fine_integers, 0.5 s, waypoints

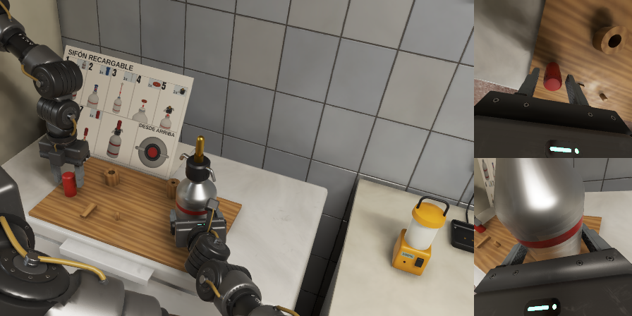R 562 -24 76, 55 77 -31, 81 -58 0, 96. L 409 296 60, 0 0 -100, 51 -86 0, 52. Base. Camera -7 -607 842, 62 52 -58, 69 -72 10
56194,-2430,7623,-19396,-9943,-14095,9584,40893,29573,5979,-30282,-8364,-28,5221,0,0,0

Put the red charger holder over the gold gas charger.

56251,-2425,7611,-19420,-9903,-14099,8600,40882,29602,5843,-30286,-8372,-39,2221,5,0,2
